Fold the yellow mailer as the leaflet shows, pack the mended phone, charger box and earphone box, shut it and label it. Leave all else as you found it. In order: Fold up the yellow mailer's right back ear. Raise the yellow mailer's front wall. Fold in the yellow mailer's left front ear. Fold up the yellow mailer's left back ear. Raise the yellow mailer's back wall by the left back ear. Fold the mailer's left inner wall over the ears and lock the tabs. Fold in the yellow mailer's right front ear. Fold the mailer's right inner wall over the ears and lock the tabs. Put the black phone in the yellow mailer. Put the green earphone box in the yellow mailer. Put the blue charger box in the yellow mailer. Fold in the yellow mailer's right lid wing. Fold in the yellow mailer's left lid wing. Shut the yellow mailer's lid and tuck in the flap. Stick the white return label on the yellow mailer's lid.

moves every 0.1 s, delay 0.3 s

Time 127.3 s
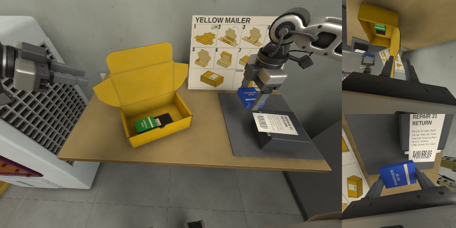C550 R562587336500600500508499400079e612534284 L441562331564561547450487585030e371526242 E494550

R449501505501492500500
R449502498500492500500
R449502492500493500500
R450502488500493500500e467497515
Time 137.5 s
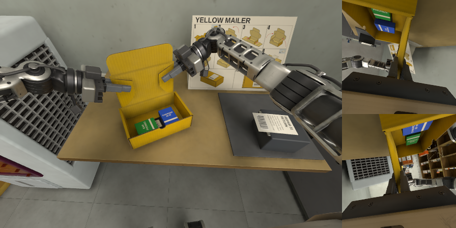C550 R492577350418542462542501409008e570555307 L467577339582543537460497592009e379535263 E494550

R497503492514505506500 L498504493515502506500
R497504492515505506500e523510485 L498504494515502506500
R497504493515505506500e521509486 L498505494516502506500
R496505493515505506500 L497506494516501505500
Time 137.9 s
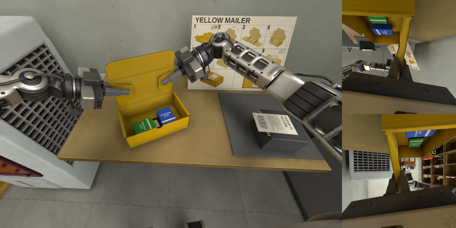C550 R491578347413541473539522410008e578560303 L466577336580542543464476590008e377535260 E494550

R496505493515505506500 L496507494515501505500
R496506493514505506500 L496507494515501505500
R497504496510504504500 L497506496511501503500
R498502499 L499503499505500501500
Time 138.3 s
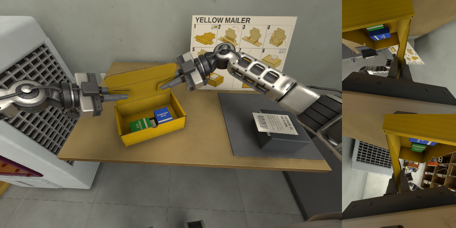C550 R490580343409538485532545417008e587564297 L465579333578539549471453584008e375538256 E494550

R499501502500502501500
hold
R499500502 L500500500500500500500
hold
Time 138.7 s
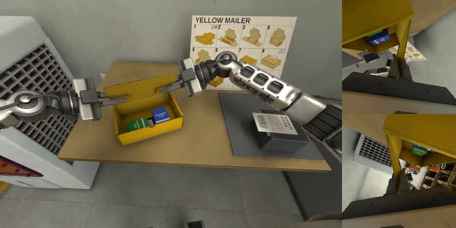C550 R490581341407536492528556422008e590568293 L464581332578536551475442578008e374541252 E494550

hold
hold
hold
L500500500500500500500
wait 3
L500500500500500500512
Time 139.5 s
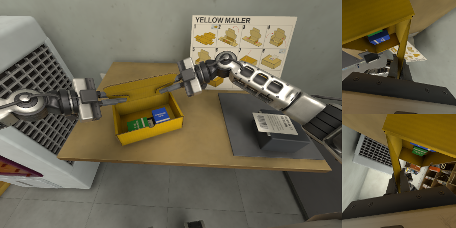C550 R490581341407536492528555422008e590568293 L464580332578536551475443578008e374541252 E494550

hold
hold
hold
hold
hold
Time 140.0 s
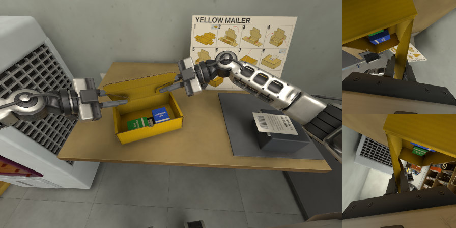C550 R490581341407536493527555421008e590567293 L464581332578536551476443579021e374541252 E494550

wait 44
L498498498500499501500
L495494492499496503500
L492489487498494504500e495471491
Re500502499 L491487485498495505500e496469487
L490487485497495505500e497474486
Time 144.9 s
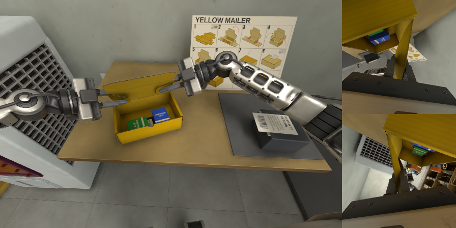C550 R490581341407536493527555421008e590567293 L463580331578537551476443578021e374540252 E494550

L485483481495494507497e494487473
L476477473493492510500e492502457
L473471481491490512500
L479466504489491512500
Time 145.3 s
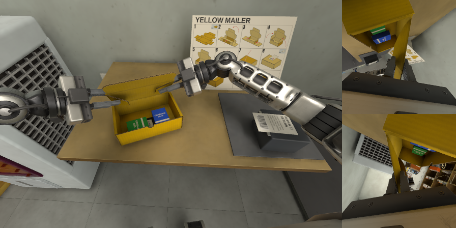C550 R489581341407535492528555422008e590568293 L460575326570544556474443578021e372528247 E494550

L499469520490493509500
L525478519492496504500
L540488514495499501512
L543494510498500500500e521474542
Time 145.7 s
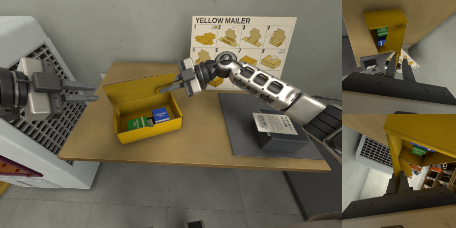C550 R490581342407536493527555421008e590568293 L450563320554561557472449581018e370526237 E494550

L541498508e522478537
L540498508500500499500e523482534
L540499508e526485534
L540498507499500499500e528487533
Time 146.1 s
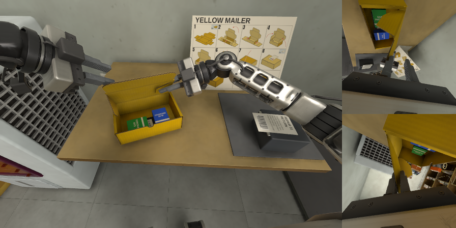C550 R489581341407536493527555421008e590568293 L463557326550568554471455584030e377514255 E494550

L531501504499500500529e523491525
L516507499499499501500
L506514494499499501500
L504524491499499502500
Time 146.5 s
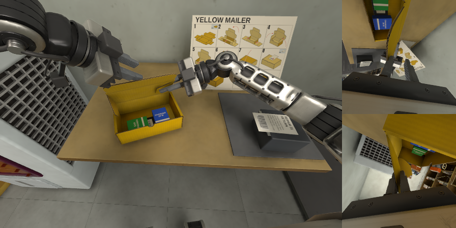C550 R490581341407536493528556422008e590568293 L481556329550568553471455585030e389506270 E494550

L503532492498498503500
L502536495498498504500
L500533500498498504500e508509513
L496527506497497505500
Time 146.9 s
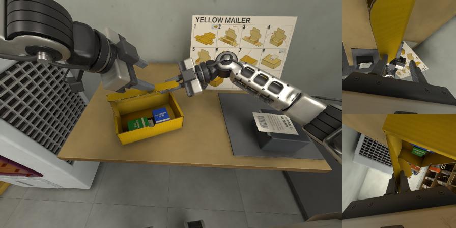C550 R490581341407536492528556422008e590568293 L485561328547570554471455584058e393507275 E494550

L495518508497497505500
L497512504498498504500
L498507501500499503500
hold
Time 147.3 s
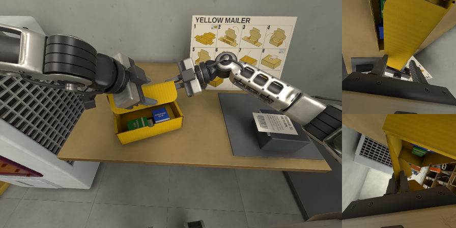C550 R490581341407536493528556422008e590568293 L485573328541574553470455585058e397510281 E494550

L498502500
hold
L498502500500500500497
L498502500499500500496
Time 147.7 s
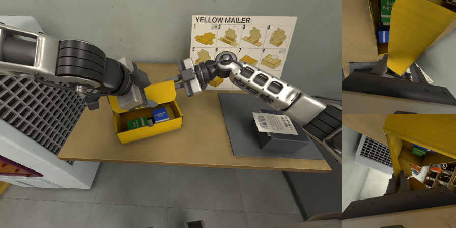C550 R489581341407536493527556422008e590568293 L485576329537576553471455585059e399511282 E494550

L498502500
L498502500500500501497
hold
L498502499499500500497
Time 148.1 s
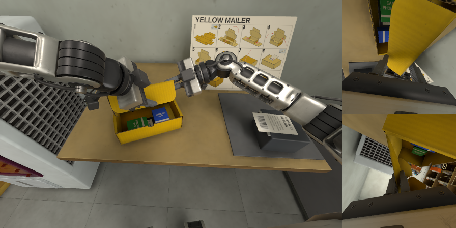C550 R489581341407536493527556422008e590568293 L485576329537576553471455585056e399511282 E494550

hold
hold
hold
L498503498499500501497
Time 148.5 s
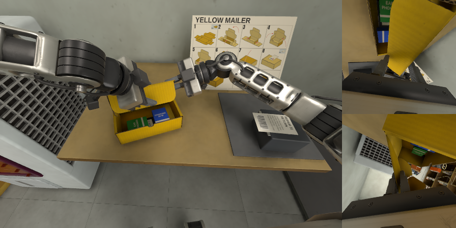C550 R489581341407536493527556422008e590568293 L485576329537576553471455584052e399511282 E494550

L498503498499500501496
L499503498
L499503498499500500500
hold
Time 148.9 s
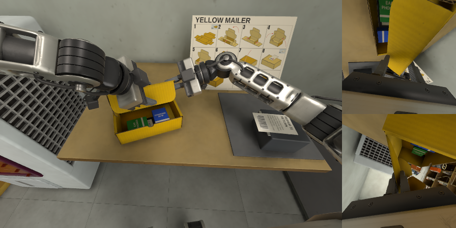C550 R489581341407536493528556422008e590568293 L485576330537576553471455584050e399510282 E494550

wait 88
R501502497505501503500 L499508494500501502500
R502505494512501505500 L499513491500501505500
R503507492514501505500 L500516490500500506497
R503507493514500505500 L500517491501499506500
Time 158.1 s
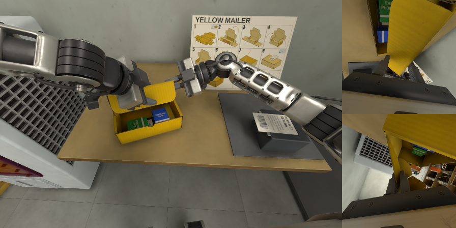C550 R489581341407536493528556422008e590568293 L485576330537576554471455584049e399510282 E494550

R502508493514500505500 L500519492501498506500
R502508493514500505500 L499519493500497506497
R502508494513500505500 L499519494500497506500
R502508494513500505500 L499520495500497506497e515505511
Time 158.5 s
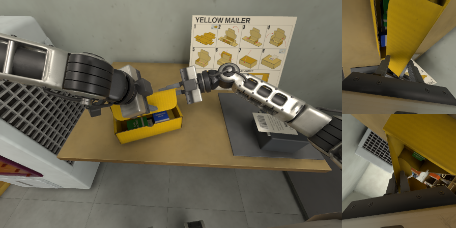C550 R490584338405530500523573436008e594573287 L486580326532577556475450583047e402512285 E494550

R502509495514500505500 L499520496500497505500
R501508495512500505500 L498519497500497505497
R501506496507499503500 L497515498499498504500
L497515499
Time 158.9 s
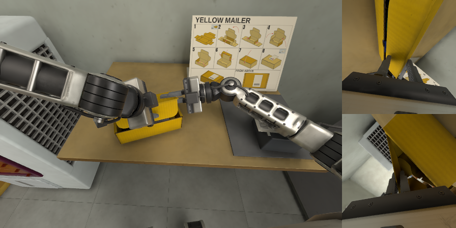C550 R491588335403523507517587454008e595579280 L487586323523577559476446580043e408514290 E494550

L497515500496499501508
hold
R500507498 L497515500496499501508
hold
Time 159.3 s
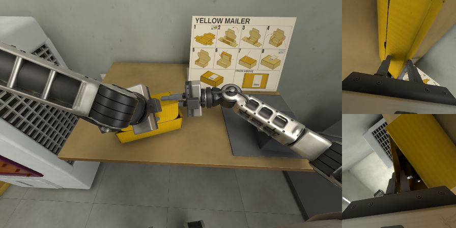C550 R492589335402518509514592464009e595582278 L487588323519576562476442578043e412515293 E494550

L496514500497500500508
hold
hold
L495514505489499500490
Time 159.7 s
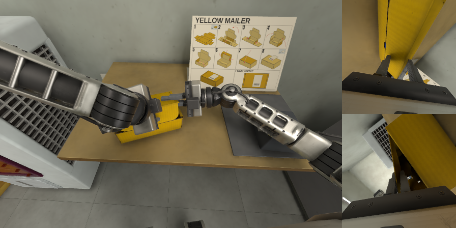C550 R492589335402518509514592464009e595582278 L487588323518576562476442578045e412515293 E494550

L493513508483499499524
L495516502480500497500
R500506497502500501510 L500512496482500495500e494499496
R500505497 L502503491488500496500e497496497
